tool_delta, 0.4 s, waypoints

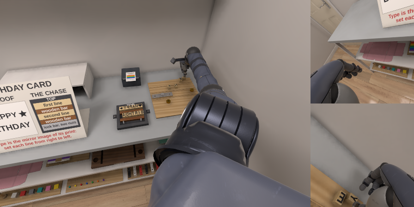R 188 587 794, 14 99 2, -18 0 98, 14, tips 15 26 125, 15 67 125, 6 43 74, -10 40 66, -21 39 60. L -600 554 1, 0 100 0, 87 0 -49, 96, tips 15 12 123, 21 -106 124, 4 -106 125, -13 -107 122, -28 -104 102. Base. Head -60 48. Camera 653, 0 75 67, 100 0 0

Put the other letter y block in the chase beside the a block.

R496501504499499500501t499499499i500500500m500500501r500500499l500500499 L500500500 B500500500 E500500
